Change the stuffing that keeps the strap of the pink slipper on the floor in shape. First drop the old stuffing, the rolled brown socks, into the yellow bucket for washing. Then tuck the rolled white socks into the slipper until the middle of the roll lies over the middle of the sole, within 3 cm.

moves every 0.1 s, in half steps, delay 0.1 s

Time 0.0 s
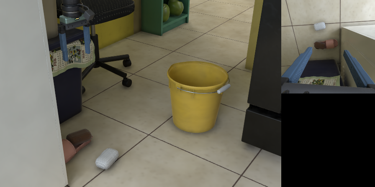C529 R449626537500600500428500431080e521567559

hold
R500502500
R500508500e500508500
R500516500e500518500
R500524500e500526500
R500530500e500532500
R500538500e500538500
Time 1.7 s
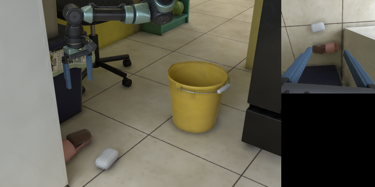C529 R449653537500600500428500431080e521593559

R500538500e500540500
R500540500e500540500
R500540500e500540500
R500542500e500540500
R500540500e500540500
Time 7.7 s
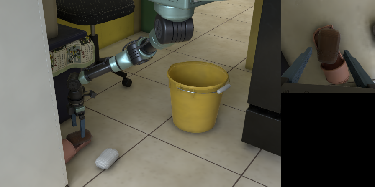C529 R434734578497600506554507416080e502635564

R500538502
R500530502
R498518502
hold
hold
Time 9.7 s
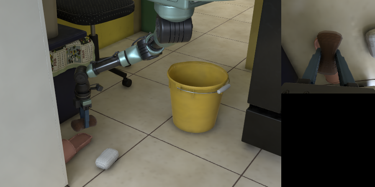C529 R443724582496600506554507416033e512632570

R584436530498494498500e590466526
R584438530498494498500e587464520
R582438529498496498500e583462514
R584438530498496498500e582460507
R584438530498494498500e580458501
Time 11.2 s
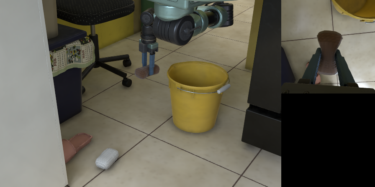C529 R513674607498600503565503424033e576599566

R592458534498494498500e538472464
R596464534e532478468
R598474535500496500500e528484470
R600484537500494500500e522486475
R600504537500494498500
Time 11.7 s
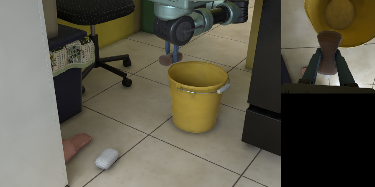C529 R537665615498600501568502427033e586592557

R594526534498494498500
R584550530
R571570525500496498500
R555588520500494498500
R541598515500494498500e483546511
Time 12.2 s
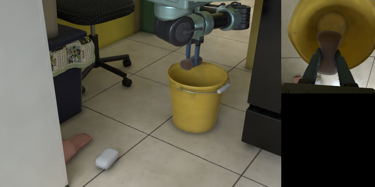C529 R561674624499600500572501430033e587598554

R527604510e479548513
R520604507502498498500e477552511
R514598507e473552512
R514586507e471546510
R510566503e475536510
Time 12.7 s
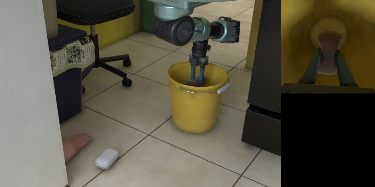C529 R569704627499600500574500433033e581612557

R506542502
R502520502
hold
R500500500
hold
R500500500500500500540
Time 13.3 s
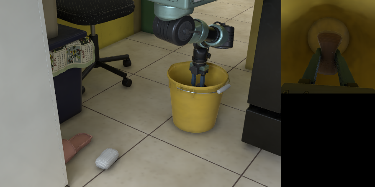C529 R570712627500600500574500433033e577617559

R500500500500500500540
R500500500500500500539
hold
hold
hold
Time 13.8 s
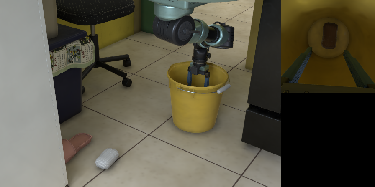C529 R570712627500600500574500433080e577617559

hold
hold
hold
R494482494
R487460489
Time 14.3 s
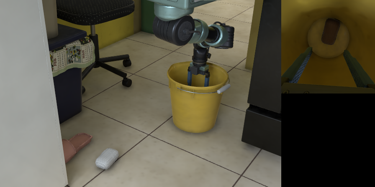C529 R570712627500600500574500433080e577617559

R481436485
R473420480
R471408478e533446484
R468404474500498502500e531442482
R462404469500494502500
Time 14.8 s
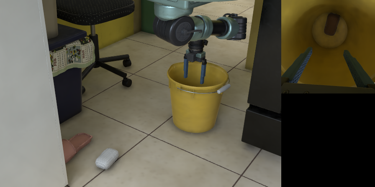C529 R564691622500600501574501433080e586607554

R456410465500494502500
R445424456500494504500
R433442447500494504500e513468485
R424468439500494502500e509482489
R418490434500496502500e504494494
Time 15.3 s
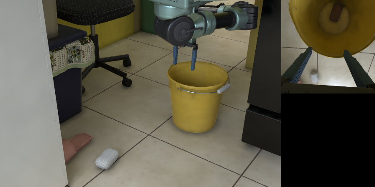C529 R548671610498600502578503437080e592595548

R416510434500496504500e498510502
R416524436500494504500e493514510
R418536436502494504500e489522513
R422544439502494502500e485536517
R424550441500494502500e478544523
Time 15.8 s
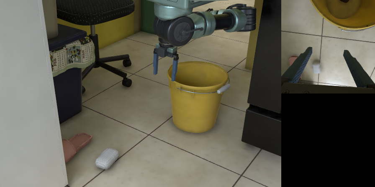C529 R526676592496600503581505441080e591598549

R428556441500494504500e472544524
R430558443502494504500
R429560445502494502500
R429560445502494502500
R431562445502494502500
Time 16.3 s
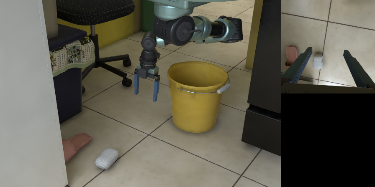C529 R506692576493600504584508446080e583610556

R431562445502494504500
R429562445500494504500
R429560445500494502500
R431560445502494502500
R431560445
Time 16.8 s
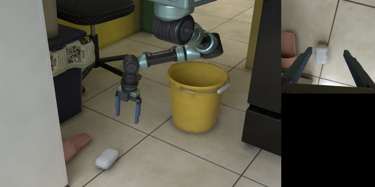C529 R487709561491600504587510451080e567627561

R433562445502496502500e435562488
R443566454502494502500e443556482
R458566467
R475554480
R489538491
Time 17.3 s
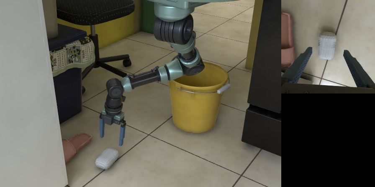C529 R472727549490599505588511454080e550642559

R498520498500500502500
R500506500
hold
hold
R498512502
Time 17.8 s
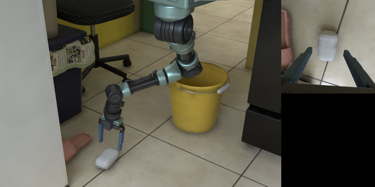C529 R471731549489599505588512454080e549644557

R496528504
R494542504
R494548504500502500500
R494546502
R494540504
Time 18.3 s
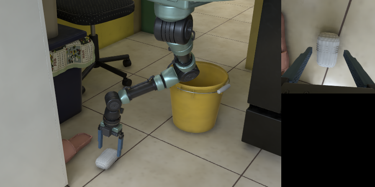C529 R470740550489599505588512453080e545646556

R494532502
R496526502
R498514500
hold
hold
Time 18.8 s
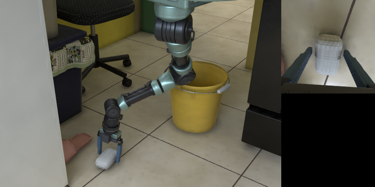C529 R469747550489599505588512453080e542649553

R500500500500500500460
R500500500500500500460
R500500500500500500460
R500500500500500500490
R500500500500500500490
R500500500500500500490
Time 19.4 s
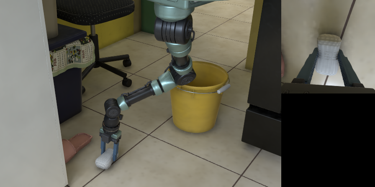C529 R469747550489599505588512453053e542649554

R500500500500500500490
R500500500500500500490
R500500500500500500490
R500500500500500500490
hold
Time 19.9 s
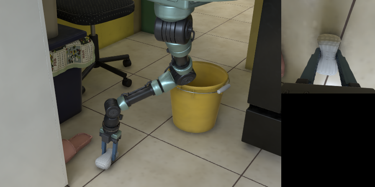C529 R469747550489599506588512453037e542649554

hold
R500492500
R500476502e508496501
R496462506
R489452509500502500500
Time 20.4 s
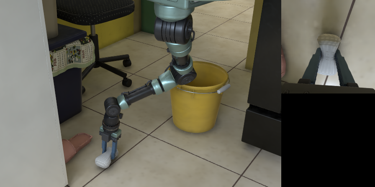C529 R469744550489599506588512453033e543649554

R483454515
R474462524500504500500
R466474534
R457486541500504500500
R447494549500504500500
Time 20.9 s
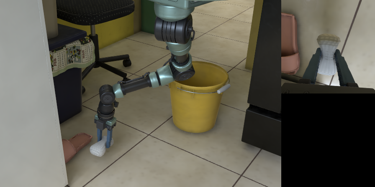C529 R463734556489599506586512451033e541646557

R436498558500504500500
R430500565502506500500
R427500569502506502500
R430502565502506502500
R436504558
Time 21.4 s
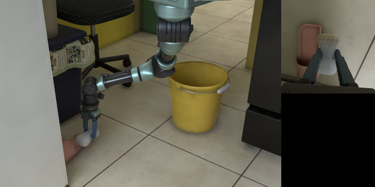C529 R445733572490599506584512447033e522645560

R447510541
R462514522500502502500
R480512507
R494506502
hold
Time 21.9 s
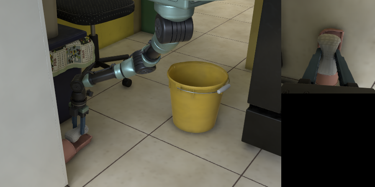C529 R433736581490599506583512445033e506641559

hold
R500500500
R498504498
R496512494
R495518490
R493522489
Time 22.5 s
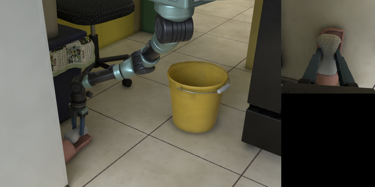C529 R433737580489599506583512445033e505641559

R493524491
R493526491
R495526492
R495524490
R495524486
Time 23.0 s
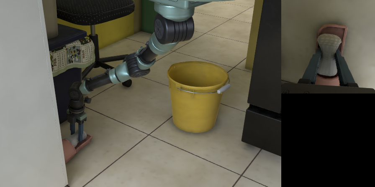C529 R431743578489599507583512445033e500642555

R493522482
R493520480
R491518477
R492516475
R494516474
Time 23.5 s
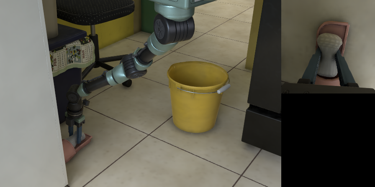C529 R429745577490599508583513445034e497642553

R494516474
R494516474
R497514478
R496514476
R496514474
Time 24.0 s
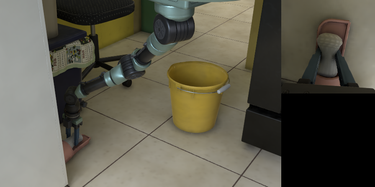C529 R427745574489599508582513445034e496643552

R496514476
R496514476
R496514476
R496514476
R496514476
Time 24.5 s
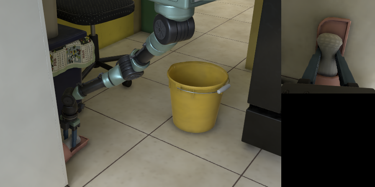C529 R424745570489599508582513445034e494643551

R497514478
R498514476
R496514476
R496514476
R497514478
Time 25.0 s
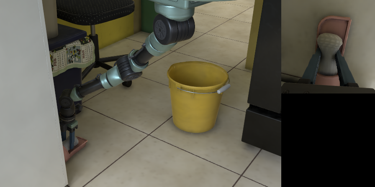C529 R422745567489599507582513445034e492643549

R496514476
R497514480
hold
hold
R499514480
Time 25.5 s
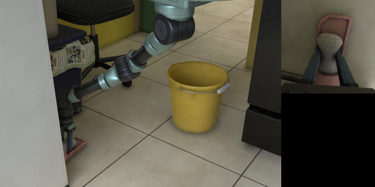C529 R421745565489599508582513445034e491643548

R494514474
R494514472
R492512469
R494514472
R494514474
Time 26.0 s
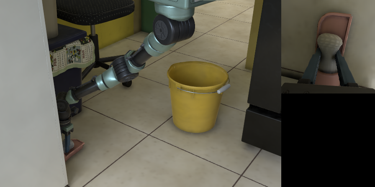C529 R419745561489599507582513445034e489642546

R492512471
R492512471
R494514474
R494514476
R495512478
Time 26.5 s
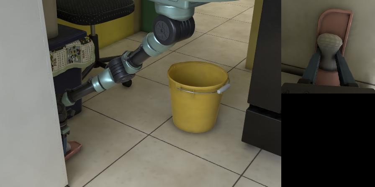C529 R415745557489599507583513445034e486642544

R496512476
R496512474
R494512474
R494512476
hold
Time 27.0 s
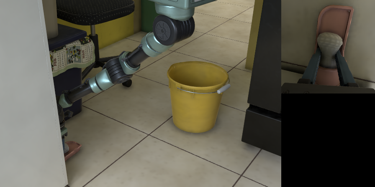C529 R414745555490599509582513445034e484641541

R497512478
R497512478496498502500
hold
R499510480
R503500486
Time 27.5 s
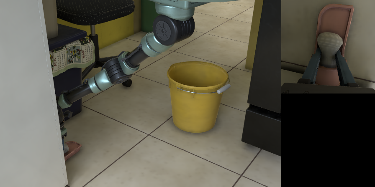C529 R414745555490599509582513445034e483641541

R508490495e518500525
R514488505e522500530
R517488517
R524492532
R528496538
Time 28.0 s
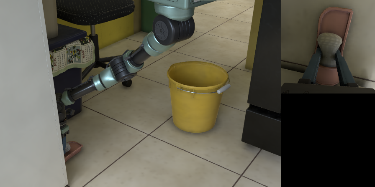C529 R417743556490599507583513445033e489642547

R527498540
R528498538
R522500532
R517500523
R509500513
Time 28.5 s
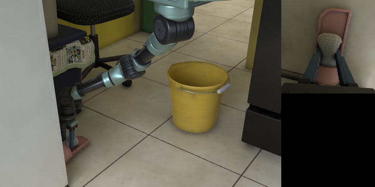C529 R424742566489599507583513445033e496643552

hold
hold
hold
R500500500500500500540
R500500500500500500540
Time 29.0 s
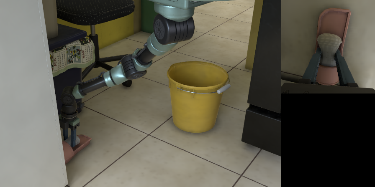C529 R425742567490599507583513445033e497643553

R500500500500500500540
R500500498498500500526
hold
R500500500500500500500
R500492502
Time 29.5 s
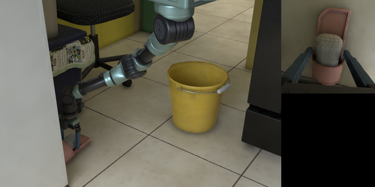C529 R425742567490599506583512445080e497643553

R504474502
R508454507
R513436511e538486537
R517426517
R521426521
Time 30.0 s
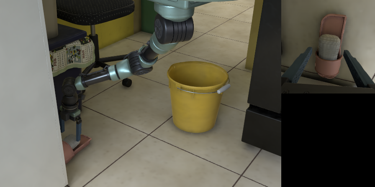C529 R427730569489599507583513445080e503641558

R519438521
R515458517
R509476511
hold
R500498500
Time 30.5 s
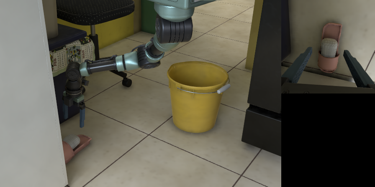C529 R431718574490599507583512445080e511638564

hold
hold
hold
hold
hold
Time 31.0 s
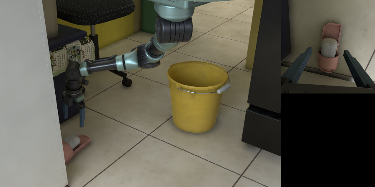C529 R431718573490599507583512445080e511638564

hold
hold
